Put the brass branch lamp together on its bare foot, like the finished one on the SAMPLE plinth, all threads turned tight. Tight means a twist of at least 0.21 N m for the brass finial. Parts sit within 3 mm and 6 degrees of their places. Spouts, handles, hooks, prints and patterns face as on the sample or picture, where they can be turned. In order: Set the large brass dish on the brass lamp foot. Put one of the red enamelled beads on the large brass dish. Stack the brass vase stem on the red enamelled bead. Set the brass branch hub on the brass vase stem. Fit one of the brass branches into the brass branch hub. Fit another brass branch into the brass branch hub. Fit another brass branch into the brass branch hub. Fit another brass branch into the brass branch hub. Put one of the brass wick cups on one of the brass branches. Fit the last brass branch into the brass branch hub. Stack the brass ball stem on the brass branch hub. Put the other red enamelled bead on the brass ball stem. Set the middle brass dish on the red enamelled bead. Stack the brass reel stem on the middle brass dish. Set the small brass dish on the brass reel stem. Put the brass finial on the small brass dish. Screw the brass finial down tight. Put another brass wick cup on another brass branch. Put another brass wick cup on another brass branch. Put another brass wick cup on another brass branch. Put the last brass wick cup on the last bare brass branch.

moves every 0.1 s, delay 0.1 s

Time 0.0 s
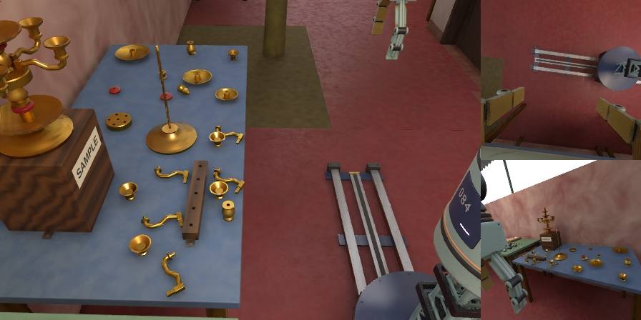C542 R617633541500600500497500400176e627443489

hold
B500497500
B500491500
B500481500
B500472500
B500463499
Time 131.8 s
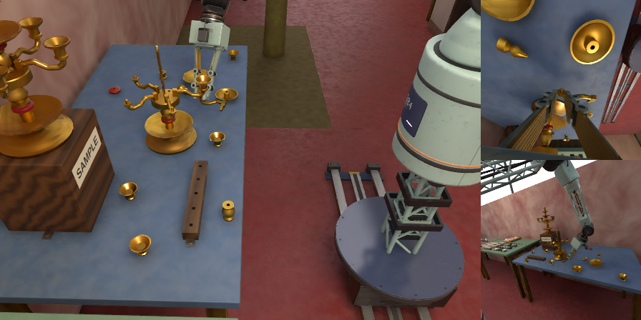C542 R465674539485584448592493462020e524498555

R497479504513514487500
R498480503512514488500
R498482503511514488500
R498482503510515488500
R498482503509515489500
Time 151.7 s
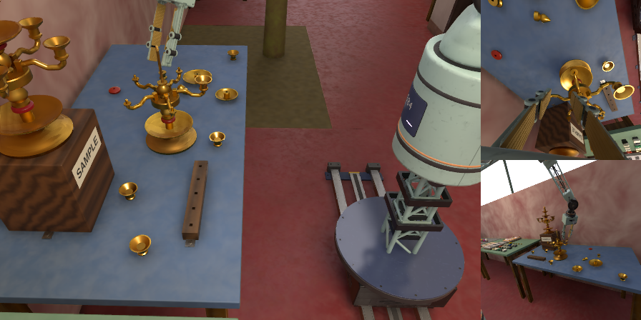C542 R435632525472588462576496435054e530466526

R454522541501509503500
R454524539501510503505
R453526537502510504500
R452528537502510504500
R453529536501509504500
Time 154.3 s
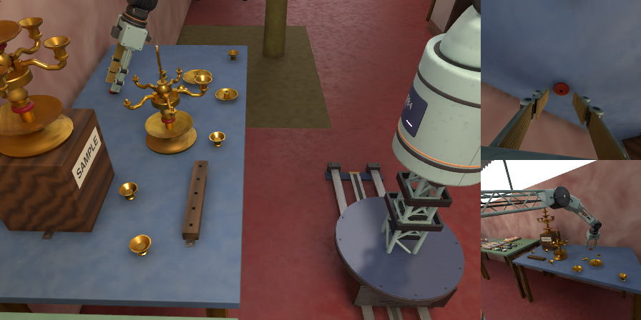C542 R376684572456587476548500412066e505551547

R500505500
hold
hold
hold
R500500500500500500460
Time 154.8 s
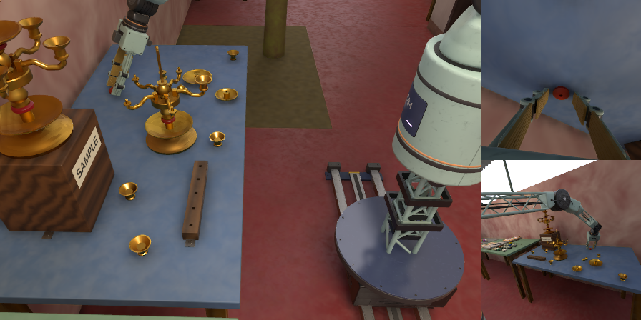C542 R376687572456587476547500412066e505554547

R500500500500500500460
R500500500500500500460
R500500500500500500460
R500500500500500500490
R500500500500500500490
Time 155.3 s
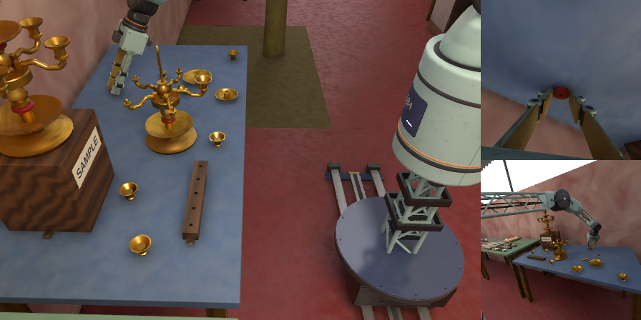C542 R376687572456587476547500412045e505554547

R500500500500500500490
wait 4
R500493500
R501484499
R506473494500499500500
R512466488500498499500
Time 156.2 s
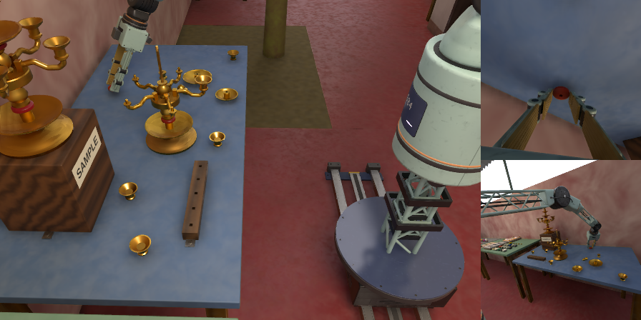C542 R377682572455586477547501412045e505550547

R519460480500496498500
R524456473500495497500
R528455468499494496500
R530453465499493496500
R532452464499492497500
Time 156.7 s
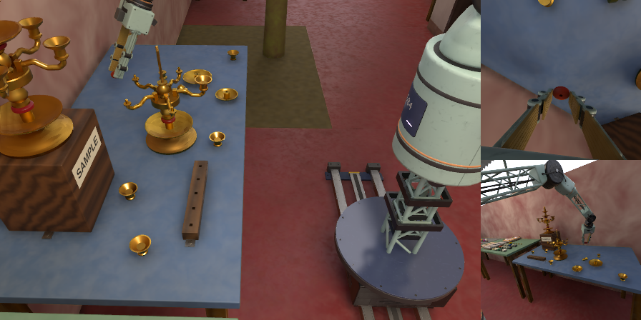C542 R389660559457587475553502415045e509518542

R533452462499492497500
R533453461498492496500
R533453461498491496500
R534453461499491497500
R535454461499492498500
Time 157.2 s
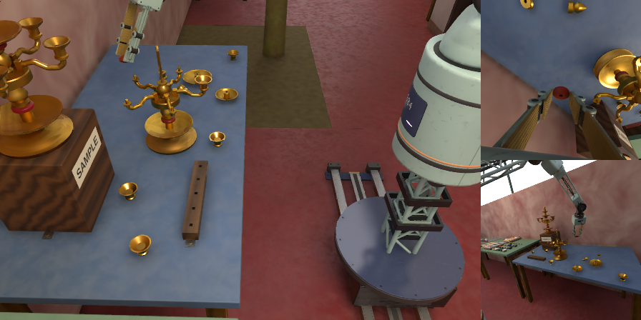C542 R407634538461587470563502422045e519484531

R535455461498492498500
R535455460498492498500
R535456459498492498500
R536457458498492498500
R535463459498492498500
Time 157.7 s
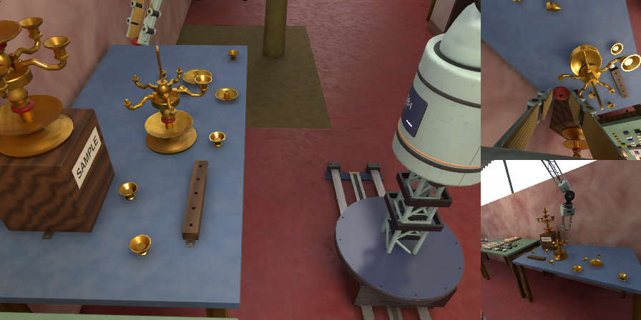C542 R427609517465587466572502430045e535456518

R533470461498492499500
R526481467498493499500
R519493475498495498500
R511503485
R504506494
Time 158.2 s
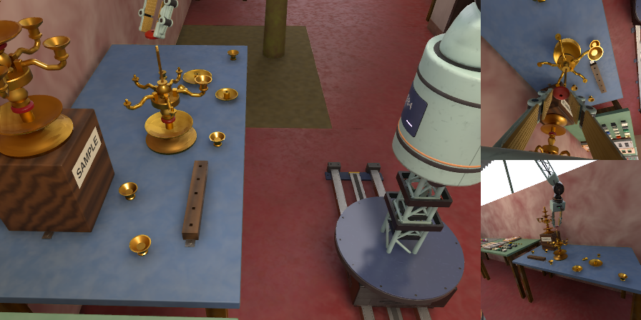C542 R442599499468587462578501438045e548441507

R501505498499499500500
hold
R500500500
hold
hold
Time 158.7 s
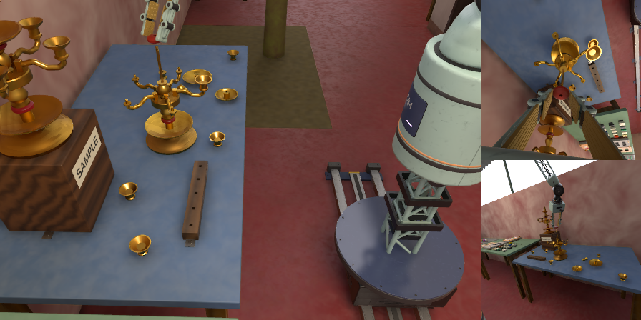C542 R443601498469587461579500439045e547442507

hold
R500504500
R500508500
R500509500
R500507500
R500505500
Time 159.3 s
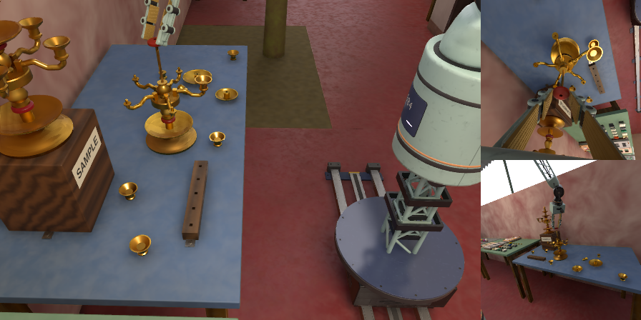C542 R442603498469587461579500439045e545443508

R500504500
R501502500
hold
hold
hold
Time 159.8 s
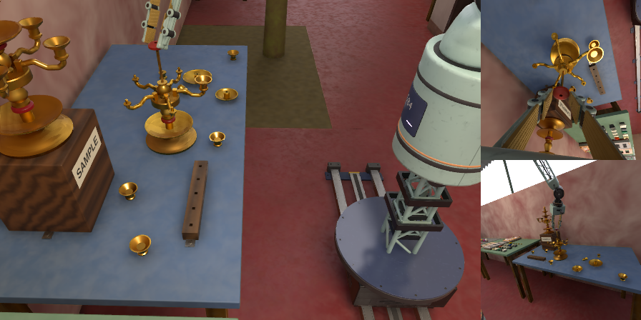C542 R443605498469587461579500439045e544444508

R500507500
R500515500
R499528500
R500537500
R500542500
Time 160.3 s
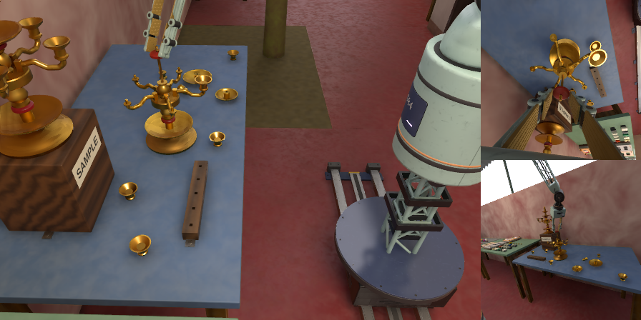C542 R443614498469587461579500439045e540448509

R500538501
R500527501
R500519500
R501511500
R500507500
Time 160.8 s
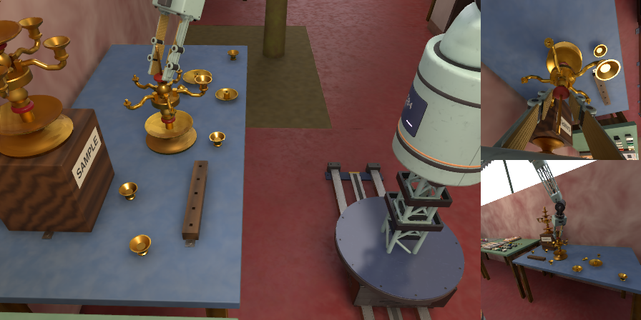C542 R442632498469587461579500439045e530460512

R500503500
hold
hold
R500501500500500500517
hold
hold
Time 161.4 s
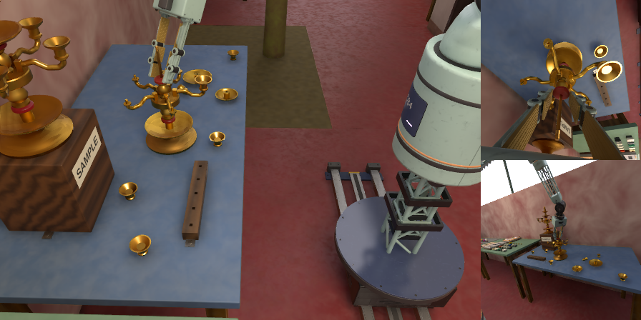C542 R442632498469587461579500439046e530460512

hold
hold
hold
R500493500
R500487501
